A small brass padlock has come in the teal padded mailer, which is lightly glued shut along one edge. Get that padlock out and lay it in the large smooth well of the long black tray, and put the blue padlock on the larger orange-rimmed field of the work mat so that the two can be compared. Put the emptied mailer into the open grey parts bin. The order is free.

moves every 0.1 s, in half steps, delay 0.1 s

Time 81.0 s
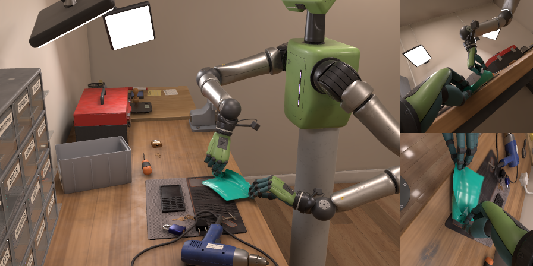C519 R512663622469587539495539408000t513547623i516560623m507545562r490543556l478542551e508602707 L545669590418547532543588482000t519453622i522440627m504445625r487451622l473449609e669640583

R485500504497502505500
R482500505497502505500
R481500506
R480500508499502504500
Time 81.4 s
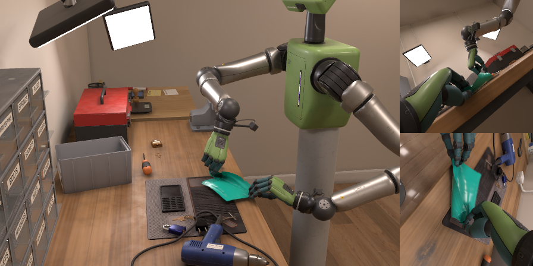C519 R510663622467587537494537407000t513547623i516560623m507545562r490543556l478542551e507601708 L545669590418547533543588482000t519453622i522440627m504445625r487451622l473449609e669640583

R480500508498504506500
R477500508498504506500
R478502507497502505500
R478502507497502505500
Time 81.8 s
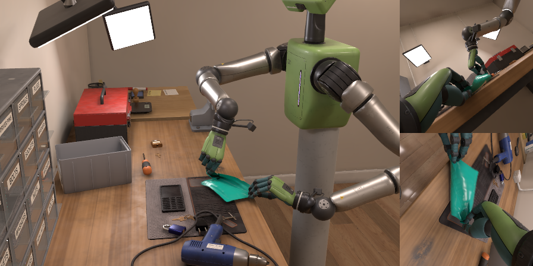C519 R507662622465587535492534406000t513547623i516560623m507545562r490543556l478542551e507601710 L545669590418547533543589483000t519453622i522440627m504445625r487451622l473449609e669640583

R479502510498504506500
hold
hold
hold
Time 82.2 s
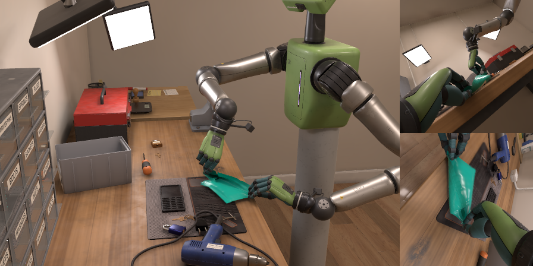C519 R506662623464587534491533406000t513547623i516560623m507545562r490543556l478542551e507601711 L544669590418547532543589483000t519453622i522440627m504445625r487451622l473449609e669640583

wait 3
R489502505502508501500
R488502504500516500500
R485502504500522500500
R483502503502526501500
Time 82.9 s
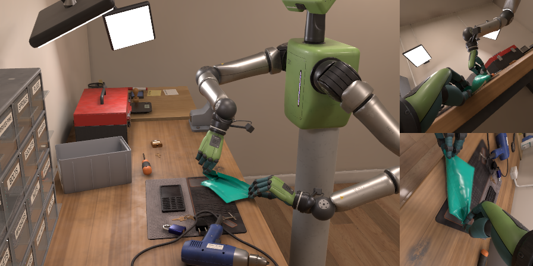C519 R505663623467587536485532407000t513547623i516560623m507545562r490543556l478542551e507601710 L544669590418547532543589483000t519453622i522440627m504445625r487451622l473449609e669640583

R483500503502526501500
R482500505500526500500
R481502506500526500500e505510493
R479502505502526501500
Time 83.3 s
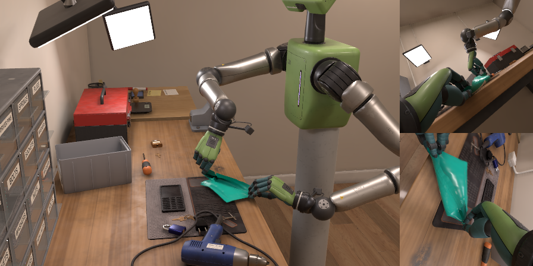C519 R504662622475588541469533411000t512547623i516559623m507545562r490543556l478542551e508603707 L544669590418546532543589483000t519453622i522440627m504445625r487451622l473449609e669640583

R479502505502526501500
R480502508502526501500
R484502506502526501500
R484500506502526501500
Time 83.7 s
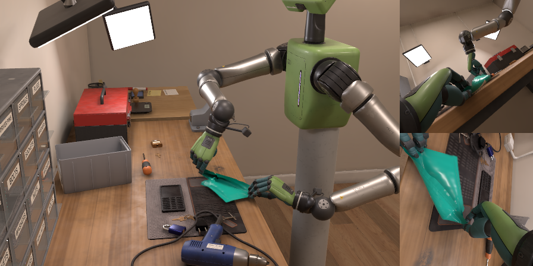C519 R503663622484588544454533418000t512548623i516558623m507545562r490543556l478542551e509603704 L544669590418546532543589483000t519453622i522440627m504445625r487451622l473449609e669640583

R484500506502518501500
R487500508502510501500
hold
R490502508
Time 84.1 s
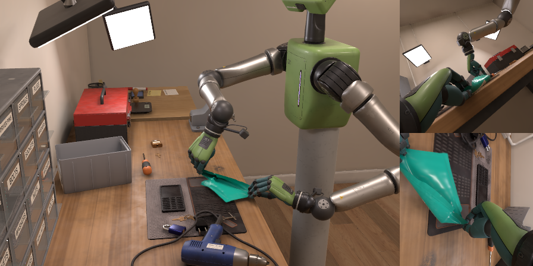C519 R502662622489588546446533423000t513547623i516558623m507545562r490543556l478542551e509603703 L544669590418546533543589483000t519453622i522440627m504445625r487451622l473449609e669640583

hold
R487502508t505521489i503483493
R486500510t505522489
R483500510
R482502512
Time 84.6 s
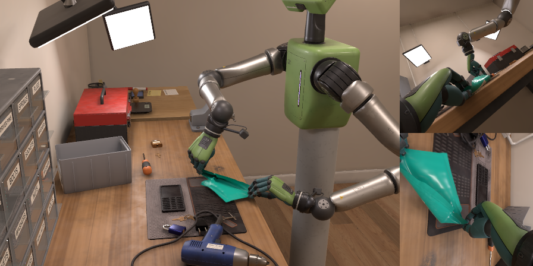C519 R502662622489588546446533423000t513547623i516558623m507545562r490543556l478542551e509603703 L544669590418546533543589483000t519453622i522440627m504445625r487451622l473449609e669640583

R482502512
R482500512
R479500512 Li498524490
R479502512
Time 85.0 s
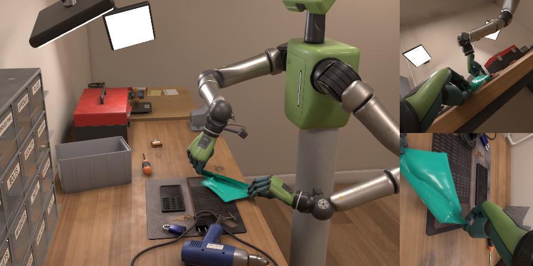C519 R501662622489588546447534422000t513547623i517558623m507545562r490543556l478542551e509603703 L544669591418546533543589483000t521452622i524439627m504445625r487451622l473449609e669641583

R481502513 Li495525490m501509496r500501500
Li488523491
R487500508 Lt499487492
Ri503483493 Lt502493496i495509495m500502499
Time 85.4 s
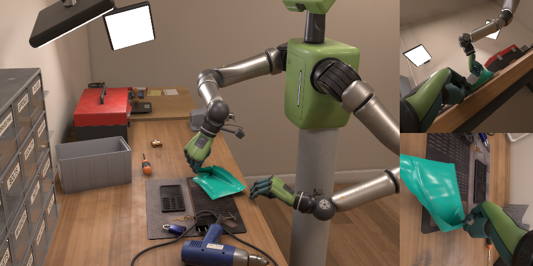C519 R498663624489588547445534423000t511548622i516558623m507545562r490543556l478542551e509603705 L545670590418547532544588483000t514439615i521451623m504452622r487452622l473449609e670640583

Lt504493496i499512494
hold
Lr500497500l500498500
Li497509496
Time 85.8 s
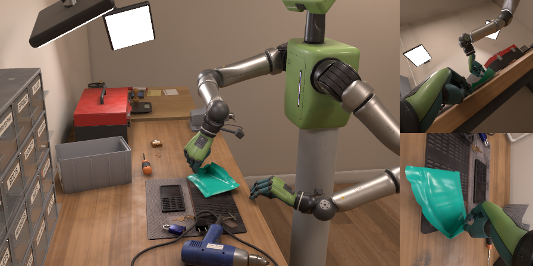C519 R498663624488588547445534423000t511548622i516558623m507545562r490543556l478542551e509603704 L545670590418547532544588483000t515438615i523453622m504452622r487451622l473449609e670640583

R501494498501502498500 L503494500506498499500t503495497m500502499l500498500
R503478492502504494500 L507476497518492498500t501505503i497502499m500498501r500497500l499496500
R506462487501506491500 L511462495527486497500t499520508i498494500m499492502r500494500l500495500
R508454486500510490500 L512462496531484497500t499527510i499488501m500491502r500493499l500491500
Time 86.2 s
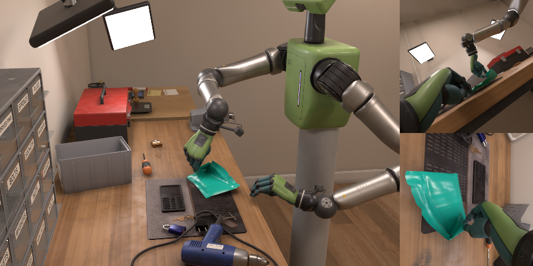C519 R499658622493588548445536425000t511548622i516558623m507545562r490543556l478542551e509601702 L546665589417544533545589495000t515440616i522451623m504451622r487447622l472445609e673638586

R507452483496516488500 L508468499531484497500t499526510i501490501m499490503r500494500l500495500
R508446479495524482500e499462480 L504476498532486496500t499528509i502486502m499490502r500492500l500493500
R510438475493534478500e498448479 L501482498533488494500t498529509i501488503m499489503r500496500l500497500
R510436475489542478500e499446484 L498488499533488494500t499528508i502485504m499486503r500494500l500494500
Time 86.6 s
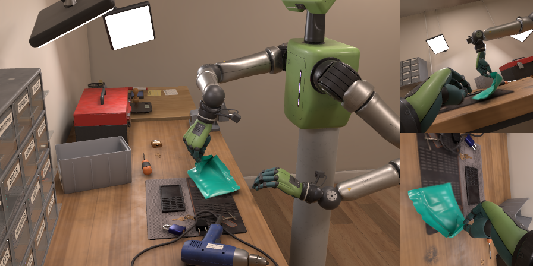C519 R501648618509589545438540432000t511548622i516558623m507545562r490543556l478542551e509596699 L547659589415540534547586518000t514440615i523449621m504449622r487439622l472438609e676637592

R508436474486548475500e497444491 L497492500533488494500t497529509i502488504m499490503r500499500l500499500
R506440477484552474500e497446498 L497496500533490494500t497532509i503483505m499489503r500496500l500495500
R504442481483556476500e496454509 L496496499533490494500t499516503i501494502m501496501r500499500l500498500
R502448487478560475500e492466521 L496496499533488494500t501509501i500494501m501495501r500496500l500495500
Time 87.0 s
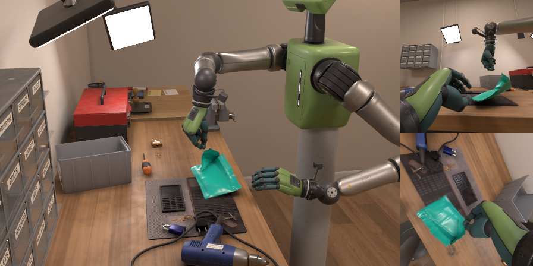C519 R504633612542588523423547457000t509552621i517554622m506545562r490543556l478542551e508582698 L547657589413534536548575546022t511471624i525434626m502435625r487435621l472433609e677638599

R501450488474566474500e489472536 L496494499533488494500i499497500m501497500r500497500
R501458491476564478500t506494504i498507504m500498512r500498510l501497508 L497494500529492493500t502504501i498497500m500496500r500496500l500496500
R501476496486538488500t507491504i499506504 L499498502515496496500t501502500i498498500r500497500
R500494500495510497500 L500500500t501501500i498499500m500498500
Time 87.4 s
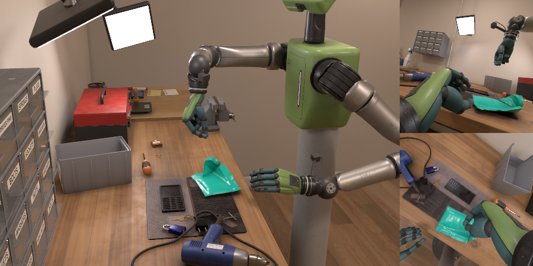C519 R505624609556582488418554482000t511547624i516558625m507543570r490540563l479539557e506578704 L546656589412530537548562563030t513476624i523431626m503431625r487431622l472429609e678638603

Ri500498501
R500502500500500500500t501499500i500495500l500500501 Lt501500500
Ri500494500 Lt501500500i499501500m501500500
Ri501494500
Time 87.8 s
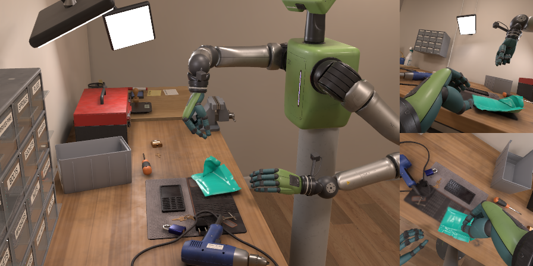C519 R505625609556582488418554482000t515543624i516556626m506543574r490541566l479539559e506579705 L546656589412530537547562562031t514476624i522430626m504430625r487430622l472428609e678638603

Rt501504499i501494499
R498510506503506502500t501502499i501497498 L497502500493504500500
R493530520510518507500t500494500i499507500 L493504503479510502500
R491542528515526510500t500485500i499513500 L491508506471514504500
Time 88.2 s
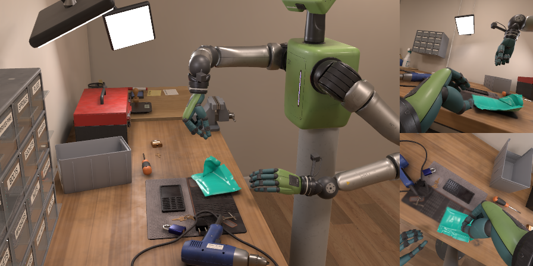C519 R505628610554583487416552489000t515542624i516555626m506543574r490541566l479539560e506579705 L545657589413532538549567556030t514476624i521431626m504430625r487430622l472428609e677638600

R490546532516528511500t500483500i499514500 L490508508468516504500
R491546530516526511500t500487500 L488508506468516504500
R491548530516526511500 L488508506468516504500
R492548529516526511500 L491508506469516503500
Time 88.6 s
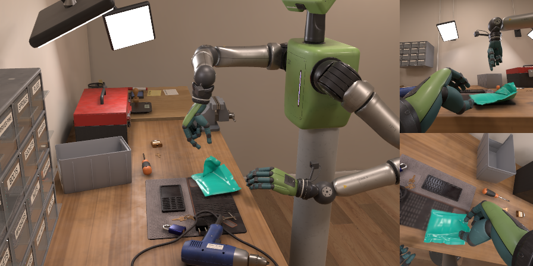C519 R502638617544589488412545512016t515525625i516568626m506543574r490541566l479539560e506579706 L543659591417539539552579532030t515476624i521431626m504430625r487430622l472428609e674638590

R491546528515526510500 L491508506469516503500
R493544524513524509500 L488506506469516503500
R495542521513522509500 L488508506468518504500
R499540516510516507500 L490508508468518504500
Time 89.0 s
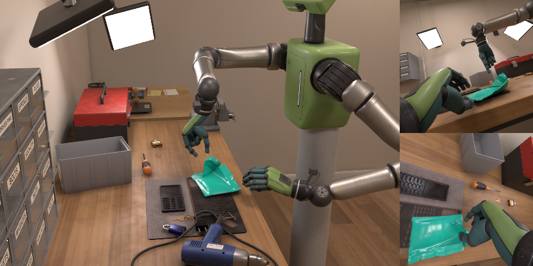C519 R500648623535593490413536533017t515525625i516569626m506543574r490541566l479539560e506581704 L541661592421547539553585505030t515476624i521431626m504430625r487430622l472428609e670637580

R502536511507510505500 L490508508469516503500
R505534506505508503500 L489508509471514504500
R507532500 L485508507474512502500
R508530499 L482510509482508502500
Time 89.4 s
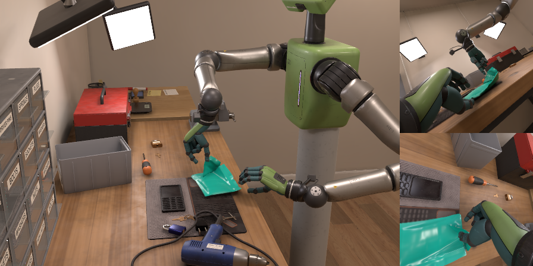C519 R501655624532594492414533540017t515525625i516569626m506543574r490541566l479539560e507584702 L538663593424553537550585481030t515476624i521431626m504430625r487430622l472428609e666635571

R508530499 L476510513492506501500
R511530498e502526497 L474508513497502500500
R509528497e503538500 L475506512
R508520499e504536501 L475504512
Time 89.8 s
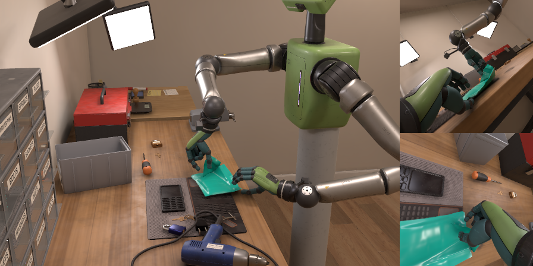C519 R503662624532594492414533539017t515525625i516569626m506543574r490541566l479539560e507590702 L533665596424554536549584476030t515475624i521431626m504430625r487430622l472428609e661638568

R503510500 L475502512
L483500507
L492500504
R500500500 Lt501501501
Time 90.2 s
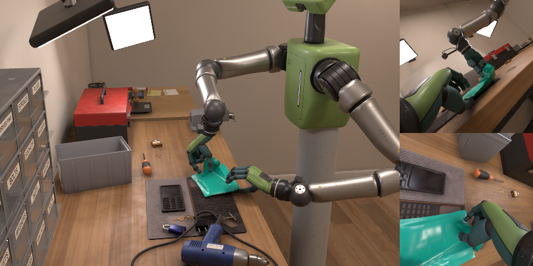C519 R504663624532594492414533539017t515525625i516569626m506543574r490541566l479539560e507593702 L529665598424554536549584476029t515475624i521431626m504430625r487430622l472428609e657640567

hold
Lt501502501
Rt500506500i500495500 Lt500496500i500507500m500505500r500505500l500505500
L499498502t500494500
Rt500506500i500495500 Li500507500m500505500r500505500l500505500
Rt500505500i500494500 L497498500t500494500i500507500m500505500r500505500l500505500
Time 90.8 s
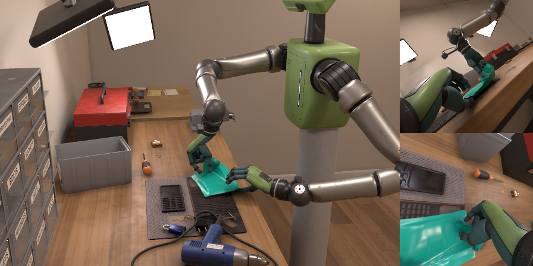C519 R504663624532594492414533539010t515529625i516565626m506543574r490541566l479539560e507593702 L529665598424554536549584477021t515471625i521437626m504434626r487434622l472433609e657640567

Rt500505500i500494500 L497500500t500495500i500507500m500505500r500505500l500506500
Rt500505500i500494500 L500502500t500494500i500507500m500505500r500505500l500506500
Rt500505500i501494500 L500504500t500494499i500508499m500506499r500505500l500506500
Rt500505500i501494500 L500506500t500494500i500507499m500506500r500505500l500506500
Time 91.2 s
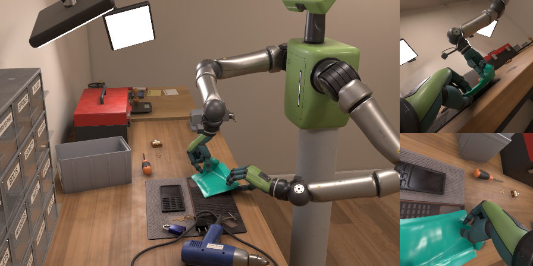C519 R504663624532594492414533539001t515535625i516558626m506543574r490541566l479539560e507593702 L529665598424554536549584477008t515465625i521445626m504440626r487440622l472439609e657641567

Rt500505500i501494500 L500506500t500494500i500507499m500505500r500505500l501506500
Rt500505500i501494499 L501504498i500507498m500505500r500505500l501506500
Rt500505500i501494499 L501504498t500491499m500505500r500505500l500506500
Rt500507499i501494498 L503504500t500494499i499503499m500505500r500505500l500506500
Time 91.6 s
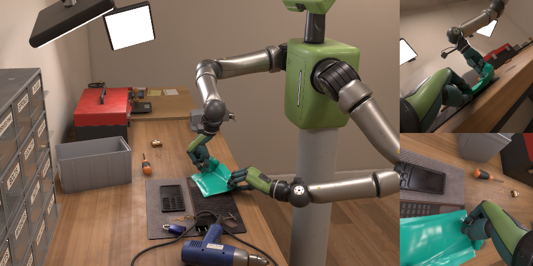C519 R504663624532594492414533539000t515539625i517553626m506543574r490541566l479539560e507593702 L529666598424554536549584477002t515464626i522448626m504446626r487445622l472445610e657641568

Rt500507499 Lt501494498m500506499r500506500
Rt500508497i500494498 L500502500t502488496i499505498m500503498
Rt502520493i503483493m500500498r500500498l500500498 Lt503475491i498512495m500505497
Rt503530488i505474488m500500497r500500497l501500497 L500500500t505464484i498518492m501507495
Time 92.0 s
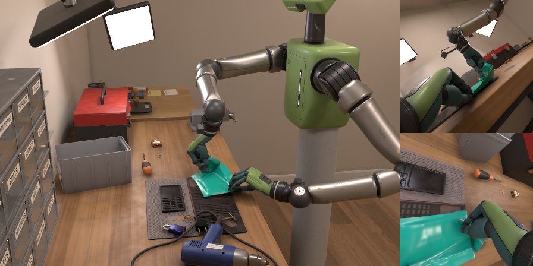C519 R504663624532594492414533539000t514538626i517551625m506543574r490541566l479539560e507593702 L529667598424554536549584477000t514464626i521451625m504449626r487452622l472451610e657641568

Rt504534486i506471485m500500497 Lt506460481i498519491m501509495
Rm500500497r500500497l501501497
Rt505534486m500500497r500500497
Rm500500497l500500498
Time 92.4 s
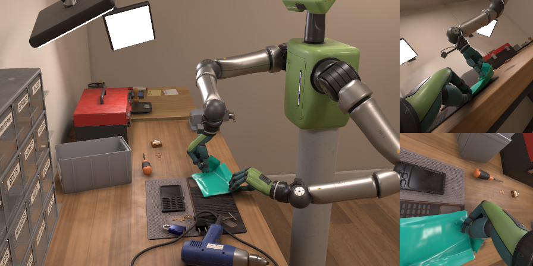C519 R504663624532594492414533539000t514539626i517550625m506543570r490541562l479540556e507593702 L529667598424554536549584477000t513462626i521451625m505449625r487452622l472451610e657641568

R494500501m500500497r500500497l500500498
R486498502m500500497l500500498
R478496504m500500497r500501497l500501498
R478494504m500500497l500501498
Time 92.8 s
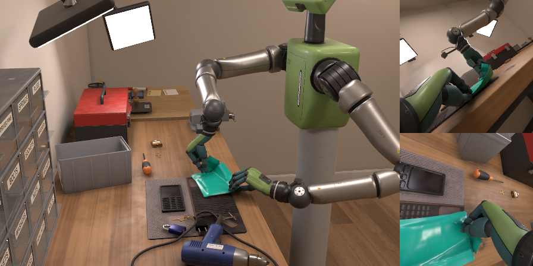C519 R502663624532594492414533539000t513540626i517550625m507544566r490540559l479540553e507592702 L529667598424554536549584477000t513462626i521451625m505449626r487452622l472451610e657641568

R478496504
R477496506m500501498r499501498
R478496504l500501499
R479498505
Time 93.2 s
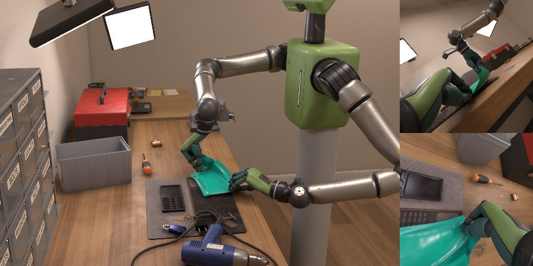C519 R498662625532594491414533539000t513540626i517550625m507544563r490542557l479541552e507592703 L529666598424554536549584477000t513462625i521450626m505448626r487452622l472451610e657641568

R482500505m500501499r500501499
R484500506
R485498507
R484498506
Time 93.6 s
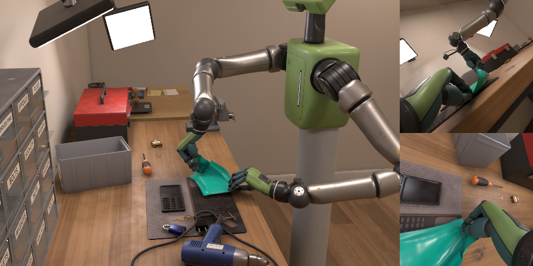C519 R495662625532594491414533539000t513540626i517550625m506545562r490543556l478542551e507591703 L529667598424554536549584477000t513461625i521450626m505448626r487452622l472451610e657641568

R485500504
R485500504
R484500506
R484500506
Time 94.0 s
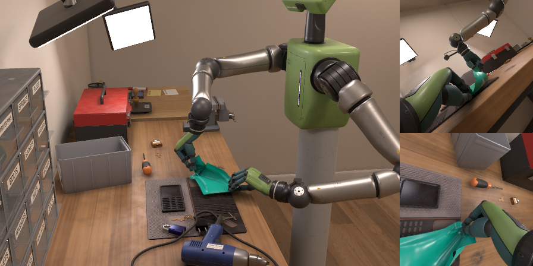C519 R492662626532594491414533539000t513539626i517550625m506545562r490543556l478542551e507591703 L529666598424554536549584477000t513461625i521450626m505448626r487452622l472451610e657641568

R487500505
hold
Rt505535485
hold
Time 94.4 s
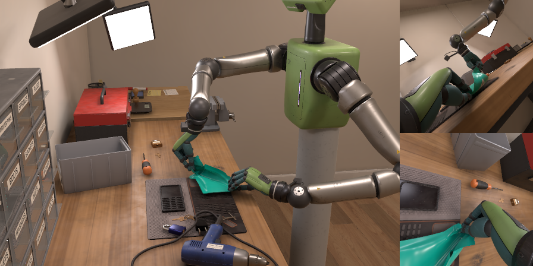C519 R491662626532594491414533539000t513539626i517549625m506545562r490543556l478542551e507591703 L529666599424554536549584477000t513461625i521449626m505448626r487452622l472451610e657642568

hold
R491498506
R487498508
R487498508
R487498508
R488498506
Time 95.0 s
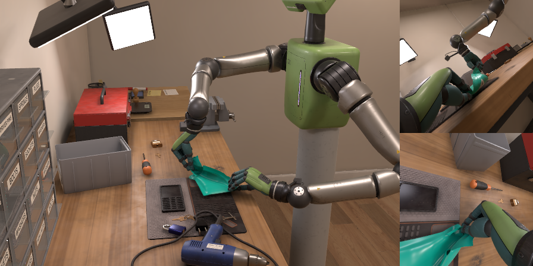C519 R490662626532594491414533539000t513539626i517549625m506545562r490543556l478542551e507591704 L529666599424554536549584477000t513461625i521449626m505448626r487452622l472451610e657642568

R487498508
R486498510
R486498510
R487498508
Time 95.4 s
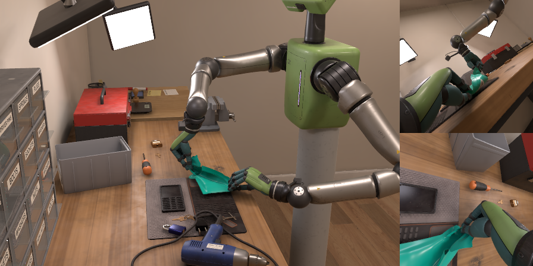C519 R489662627533594491414533539000t513538626i517548625m506545562r490543556l478542551e506591705 L529666599424554537549584477000t513460625i521449626m505447626r487452622l472451610e656642568

hold
hold
R490498508
R486498510
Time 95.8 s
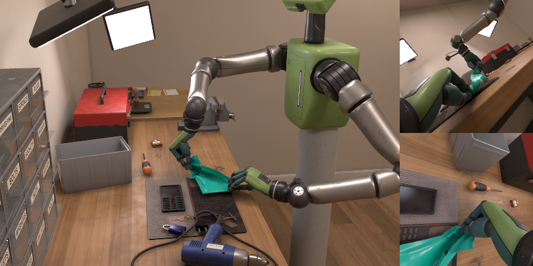C519 R489662627533594491414533539000t513538626i517548625m506545562r490543556l478542551e506591705 L529666599424554537549584477000t514460625i521448626m505447626r487452622l472451610e656642568

R485498511
R482496512
R479496512 Li497523489
R479496512
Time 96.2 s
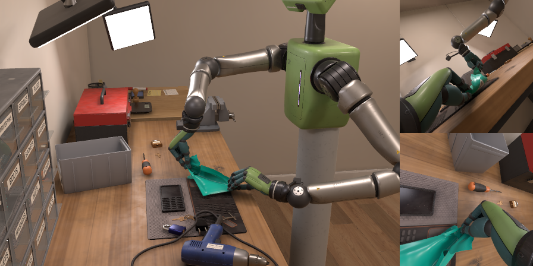C519 R487661628533594491414533539000t513536627i517547624m506545562r490543556l478542551e506591705 L528666599424554537549584477000t514459625i522447626m505446627r487452622l472451610e656642568

R481496513t505539484i505474485
hold
hold
hold
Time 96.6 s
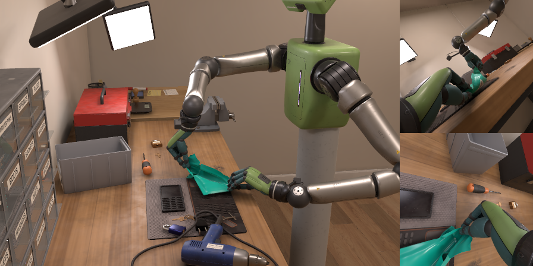C519 R486661628533594491414533539000t514534627i518545624m506545562r490543556l478542551e506590706 L528666599424554537549584477000t515458625i523446627m505446627r487452622l472451610e656642568

hold
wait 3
R500500503502498504500
R513500499504496505500
R521500495504496505500
